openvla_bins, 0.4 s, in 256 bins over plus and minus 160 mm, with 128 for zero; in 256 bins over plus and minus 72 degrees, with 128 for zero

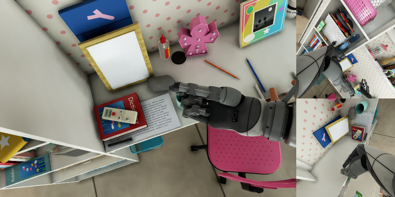R 57 -17 383, -94 -31 -16, -21 14 97, 0, tips 17 40 135, 18 61 136, 7 47 80, -11 43 72. L -195 302 154, 62 -71 34, 74 39 -54, 104, tips 9 10 133, 25 -112 135, 7 -113 135, -11 -113 131. Camera 1618, -14 -32 -94

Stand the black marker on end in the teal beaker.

104 110 154 20 65 161 0 128 128 128 128 128 128 128 128 128 128 128 128 128 128 128 128 128 128 255 128 128 128 128 128 128 128 128 128 128 128 128
